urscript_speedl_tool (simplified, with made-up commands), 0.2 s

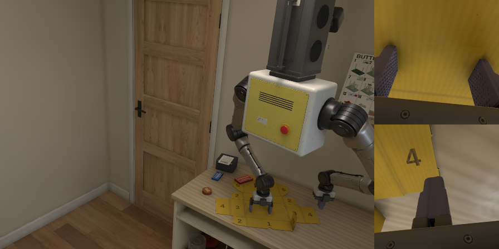R 767 997 1404, 0 100 0, 100 0 -8, 0. L 458 1061 1431, 0 100 0, 100 0 -8, 90. Base. Camera 1076, 2 38 93, 100 -6 0

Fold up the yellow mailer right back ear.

right: speedl(in_tool([0.055, 0.078, 0.141, 0.00, 0.00, 0.00]), a=5)
right: rq_move(255)
left: speedl(in_tool([0.000, 0.000, 0.000, 0.00, 0.00, 0.00]), a=5)
left: rq_move(11)
set_base([0.000, 0.000, 0.00])
